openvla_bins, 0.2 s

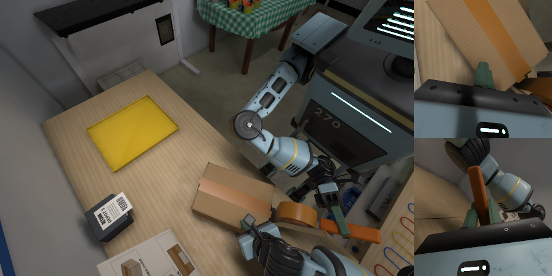R 378 258 506, -8 73 -68, -55 -60 -58, 22. L 123 281 605, -21 2 98, 92 -32 20, 0. Base. Camera 782, 0 -52 -85

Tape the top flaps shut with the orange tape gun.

112 116 119 118 148 116 1 128 128 128 128 128 128 0 128 128 128
